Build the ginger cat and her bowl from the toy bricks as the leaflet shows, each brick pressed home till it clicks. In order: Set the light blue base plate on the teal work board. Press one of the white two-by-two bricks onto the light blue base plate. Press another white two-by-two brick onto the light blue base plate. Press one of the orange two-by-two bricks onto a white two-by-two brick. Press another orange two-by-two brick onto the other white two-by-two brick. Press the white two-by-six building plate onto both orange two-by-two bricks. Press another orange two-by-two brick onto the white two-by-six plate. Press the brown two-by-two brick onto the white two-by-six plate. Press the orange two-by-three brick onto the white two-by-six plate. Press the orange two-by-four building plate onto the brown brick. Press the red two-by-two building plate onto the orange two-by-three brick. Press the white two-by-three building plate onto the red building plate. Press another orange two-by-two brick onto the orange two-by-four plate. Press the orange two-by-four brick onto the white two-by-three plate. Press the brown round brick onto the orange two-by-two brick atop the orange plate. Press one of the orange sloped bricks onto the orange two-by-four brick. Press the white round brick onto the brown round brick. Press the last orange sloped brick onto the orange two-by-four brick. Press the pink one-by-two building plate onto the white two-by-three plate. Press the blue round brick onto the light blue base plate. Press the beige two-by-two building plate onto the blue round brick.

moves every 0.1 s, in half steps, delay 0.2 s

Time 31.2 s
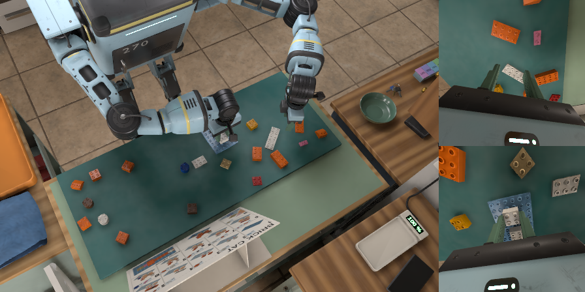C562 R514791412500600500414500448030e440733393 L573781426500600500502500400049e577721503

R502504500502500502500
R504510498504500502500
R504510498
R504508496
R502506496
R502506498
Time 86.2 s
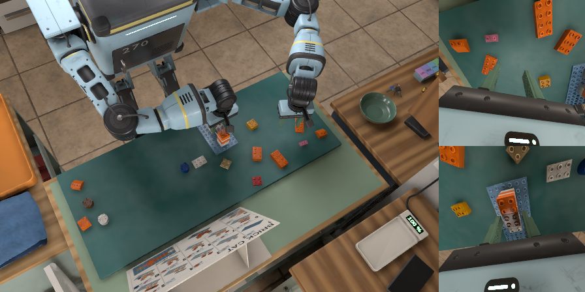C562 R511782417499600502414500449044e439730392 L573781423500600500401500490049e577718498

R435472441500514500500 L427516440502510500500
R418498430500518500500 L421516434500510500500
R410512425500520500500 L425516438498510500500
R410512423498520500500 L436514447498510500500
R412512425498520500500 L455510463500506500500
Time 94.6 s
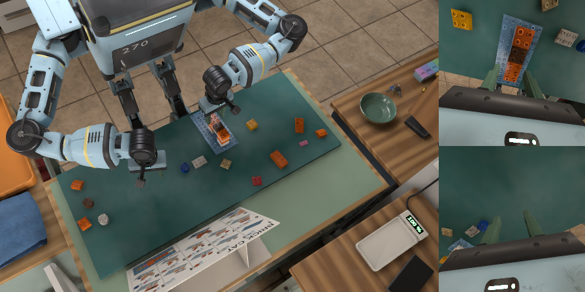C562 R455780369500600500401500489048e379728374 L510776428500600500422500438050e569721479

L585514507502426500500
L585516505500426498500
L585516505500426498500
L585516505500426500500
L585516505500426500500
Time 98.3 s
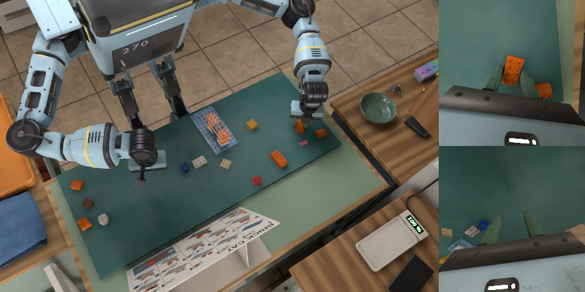C562 R455780369500600500401500489048e379728374 L588798434500600500600500492031e577727508

hold
L500486500500502500500
L492472499500508500500
L467468495500530500500
L441472491500554500500
L425474490500568500500
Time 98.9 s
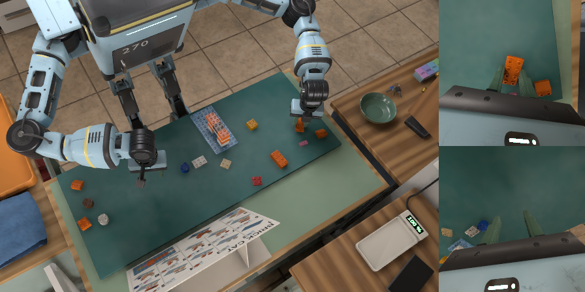C562 R455780369500600500401500489048e379728374 L585793433500600500598500482031e578725508

L419474488500572502500
L419474486500574502500
L419474486500576502500
L417474488500576502500
L417474488500576500500
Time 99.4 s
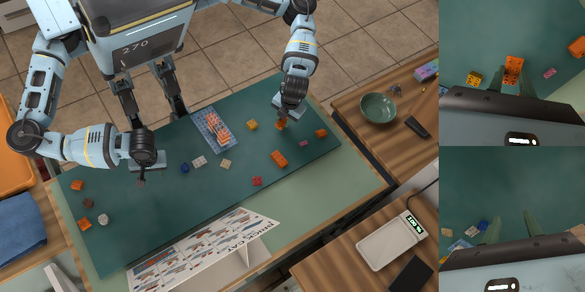C562 R455780369500600500401500489048e379728374 L566787430500600500569500428031e578724505

L417474488502574500500e493488462
L417474486502576502500e491486457
L417474486500576502500e488488455
L419474488500574502500
L419472488500574500500
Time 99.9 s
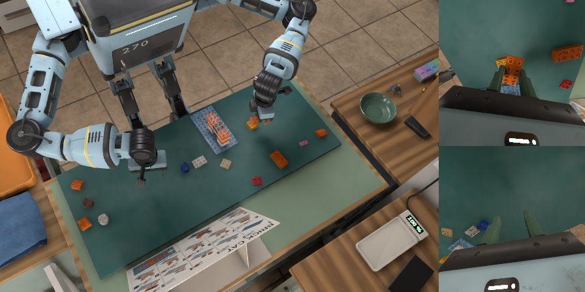C562 R455780369500600500401500489048e379728374 L542779427500600500502500400031e575721494

L417472486500576500500
L417474486500576502500
L421478488500572502500
L433494491500562500500
L447512494500548500500
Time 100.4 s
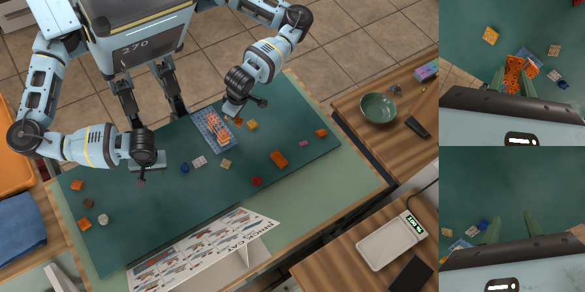C562 R455780369500600500401500489048e379728374 L520772423500600500435500424031e569719479

L472524496500526502500
L490528499500508500500
L498518500500502500500
L500506500
hold
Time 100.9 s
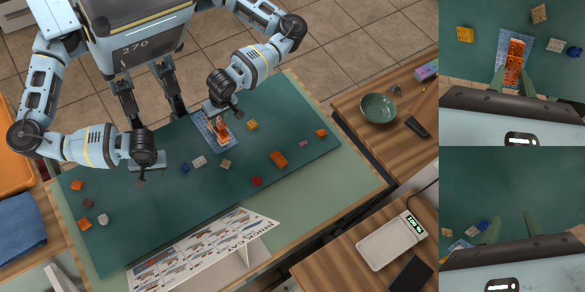C562 R455780369500600500401500489048e379728374 L510776422500600500415500447031e566722474

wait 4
L500502498
L502506498
L502508498
L504510498
L504510498
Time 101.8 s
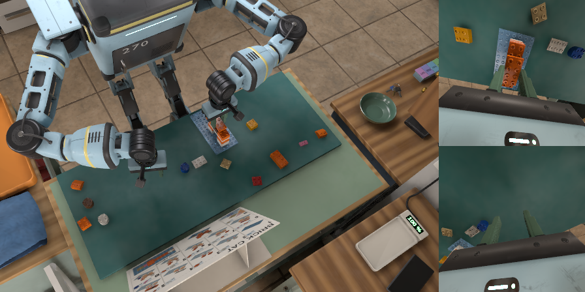C562 R455780369500600500401500489048e379728374 L510778421500600500415500447031e566722475

L504510496
L502508496
L500506498
L500510500
L500518500
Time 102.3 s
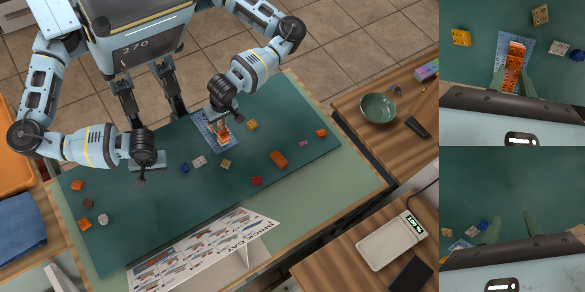C562 R455780369500600500401500489048e379728374 L511780421500600500415500447031e566723475

L500526500
L500530500
L500526500
hold
hold
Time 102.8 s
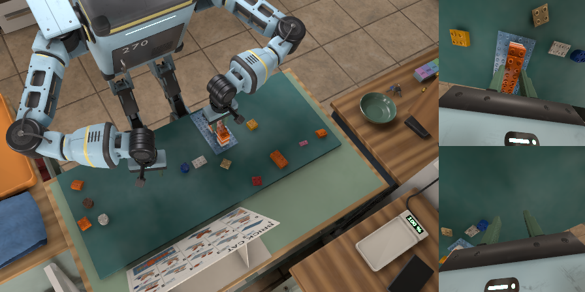C562 R455780369500600500401500489048e379728374 L511781421500600500415500447031e565724475

L500514500
L500504500502500500511
L500500500
hold
hold
hold
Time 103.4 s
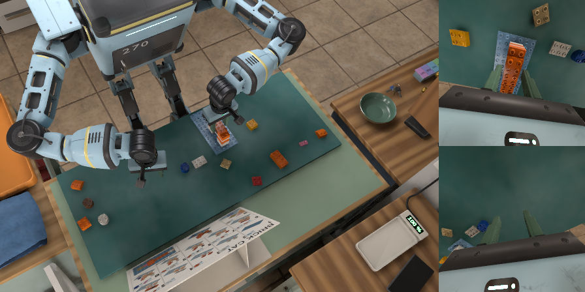C562 R455780369500600500401500489048e379728374 L511781420500600500415500447042e565724474

hold
L500488500
L504472496500500500507
L516460479498504500500
L531460457500512500500
